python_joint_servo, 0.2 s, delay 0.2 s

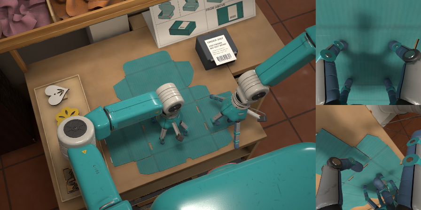R joints 112 47 -124 125 94 -27 -3, 342 -110 70, -1 30 -95, -2 95 30, 30, tips 0 -22 111, 93 0 112, 0 22 112, -96 0 108. L joints 77 28 -83 96 -101 78 -140, 409 51 15, 0 -1 -100, -73 69 -1, 103, tips 0 58 123, 58 0 124, 0 -58 123, -58 0 123. Torso joints 466. Base. Camera -56 225 1168, 43 -13 -89, -33 -94 -2
right.servo_j([1.949, 0.814, -2.157, 2.181, 1.639, -0.465, -0.046])
right.gripper.move(0.030)
right.move_thumb(0.000, -0.022, 0.111)
right.move_index(0.093, 0.000, 0.112)
right.move_middle(0.000, 0.022, 0.112)
right.move_ring(-0.096, 0.000, 0.108)
left.servo_j([1.348, 0.497, -1.444, 1.673, -1.765, 1.366, -2.444])
left.gripper.move(0.103)
left.move_thumb(0.000, 0.058, 0.123)
left.move_index(0.058, 0.000, 0.124)
left.move_middle(0.000, -0.058, 0.123)
left.move_ring(-0.058, 0.000, 0.123)
torso.move(0.466)
base.move(0.000, 0.000, 0.000)

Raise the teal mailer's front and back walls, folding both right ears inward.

right.servo_j([1.907, 0.763, -2.106, 1.934, 1.869, -0.697, -0.330])
right.move_index(0.096, 0.000, 0.108)
right.move_middle(0.000, 0.022, 0.111)
right.move_ring(-0.097, 0.000, 0.108)
left.servo_j([1.337, 0.489, -1.456, 1.661, -1.777, 1.357, -2.443])
left.move_thumb(0.000, 0.059, 0.124)
left.move_index(0.055, 0.000, 0.125)
left.move_middle(0.000, -0.059, 0.123)
left.move_ring(-0.053, 0.000, 0.124)
